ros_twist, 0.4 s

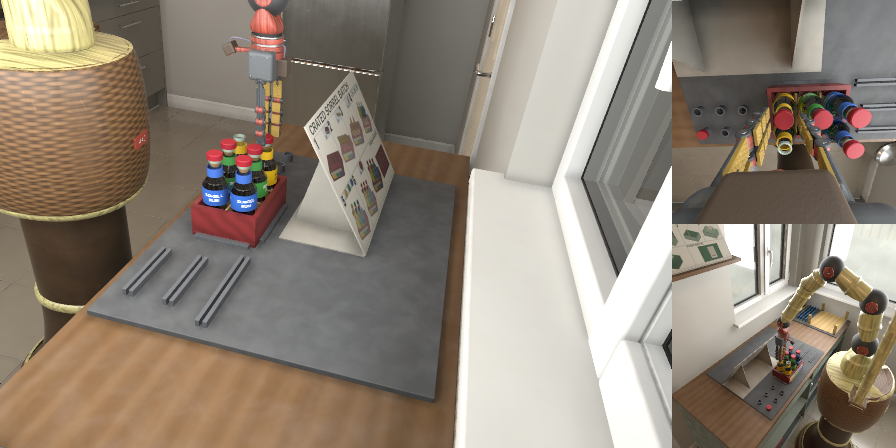R 490 2 205, 0 0 -100, -10 -100 0, 46. Base. Camera 747 -1034 649, -7 84 -53, 99 14 9

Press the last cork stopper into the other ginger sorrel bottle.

twist: {linear: {x: -0.029, y: 0.079, z: 0.064}, angular: {x: 0.00, y: 0.00, z: 0.00}}
gripper: {position: 0.049}
cmd_vel: {linear: {x: 0.000, y: 0.000}, angular: {z: 0.000}}
